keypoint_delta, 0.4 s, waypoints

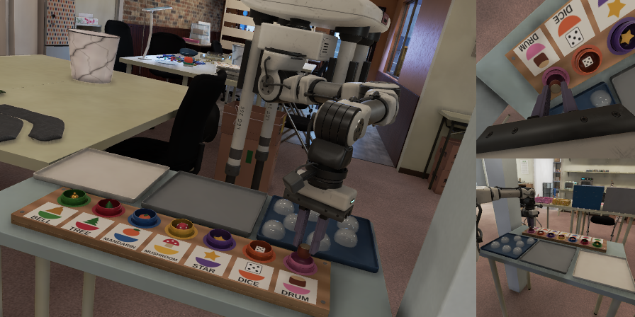R 186 344 616, 0 100 0, -82 0 57, 21. Base. Camera 411, 6 32 95, 98 -17 0

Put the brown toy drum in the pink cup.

R499507500497500502504500497 B500500500
